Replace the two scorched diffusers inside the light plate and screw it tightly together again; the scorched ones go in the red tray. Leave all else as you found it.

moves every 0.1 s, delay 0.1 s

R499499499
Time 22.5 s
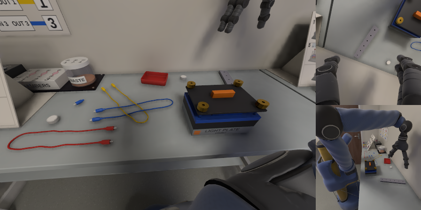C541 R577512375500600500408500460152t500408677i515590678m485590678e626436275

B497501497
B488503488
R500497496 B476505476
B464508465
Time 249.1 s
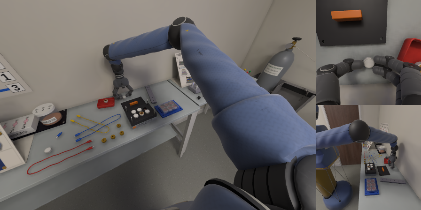C541 R432641438499600499408499461021t500478659i515521660m485521660e527523391

Rt500505500i500495500m500495500
Rt500502500i500499500m500499500
Rt500504498i500499499m500498499
Rt500505497i500497498m500496498
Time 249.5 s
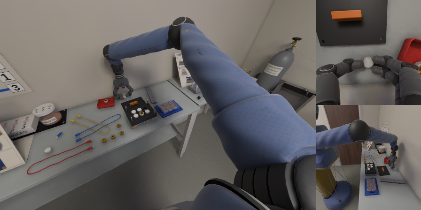C541 R432641438499600499408499461019t500477660i515518661m485519661e527523391

hold
Rt500506497i500495498
hold
hold
R500490498
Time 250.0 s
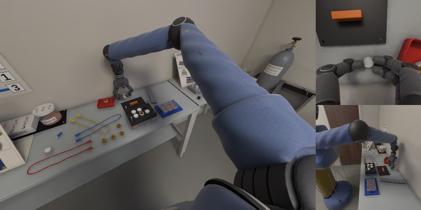C541 R432641438499600499408499461019t500478659i515519660m485519660e527523391

R500478498
R499464499500499500500t500505498i500496499
R499453499500498500500t500504498i500497499m500496498e496475493
R500447498e495463488
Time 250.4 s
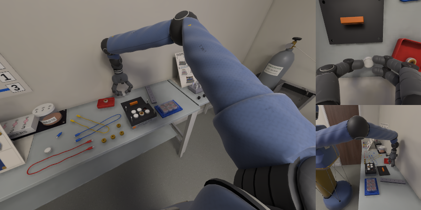C542 R432630437499600499409499460019t500478659i515519660m485519661e528518389

R504448494500498499500e497460486
R516462482500498499500e516470492
R528478471500498500500t500505498e536482499
R537491465i500496498e545491502
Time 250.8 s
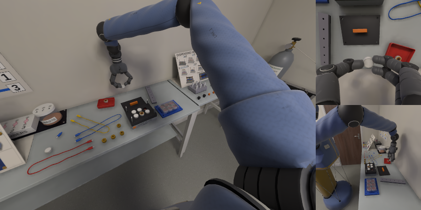C541 R438612433499600500410500457019t500478659i515519660m485519660e532501385

R538497462499499500500t500505497m500495498e545495501
R537500460499498499500t500506497e543497500
R537499460499498499500e542499499
R537499460498498499500e543500498
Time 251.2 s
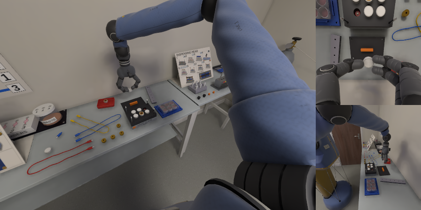C541 R454610416499600501411500455019t500478659i515519660m485519661e553497385

R538499461e542499496
R538499461499499500500
R536502462499498500500
R529510469499498499500
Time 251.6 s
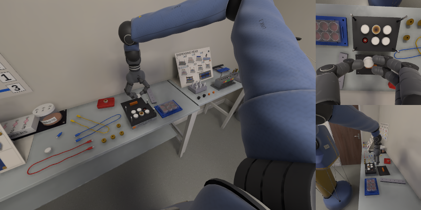C541 R471610400499600501412499453019t500478659i515519660m485519661e573495383

R520520478e517510501
R510524488498499499500
R502522495
R500519498
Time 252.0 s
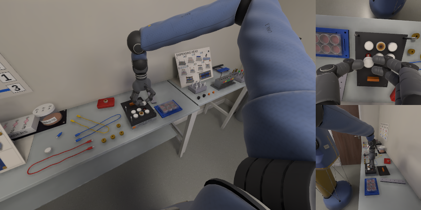C541 R478619392499600499413499451019t500478659i515519660m485519661e581499383

R500515498
R500508499
hold
hold
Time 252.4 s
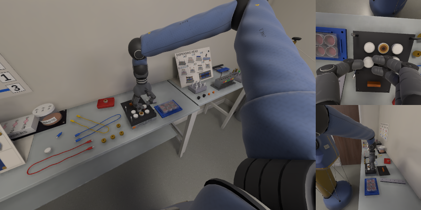C541 R478625392500600499413499451019t500478659i515519660m485519661e580503384

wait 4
R499499498
R499501499
R499502499
R499502499
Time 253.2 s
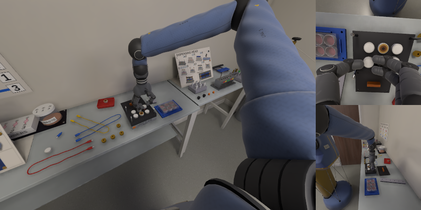C541 R478625392500600499413499451019t500478659i515519660m485519661e580504385

R499501498
R500501498501500500500
R500501499
R500501499
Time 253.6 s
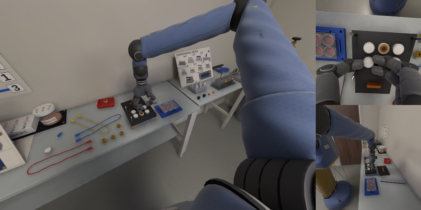C541 R478627392500600499413499451019t500478659i515519660m485519661e580505385

R499501499
R499502499
R500502499
hold
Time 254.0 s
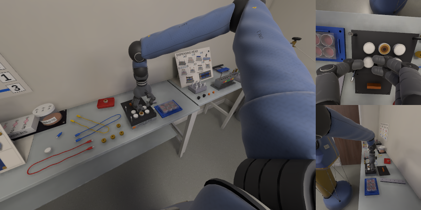C541 R478628392500600500413499451019t500478659i515519660m485519661e580505385

hold
hold
Rt500503498i500498499m500497498
Rt500501500i500499500m500499500
Rt500498500i500502500m500502500
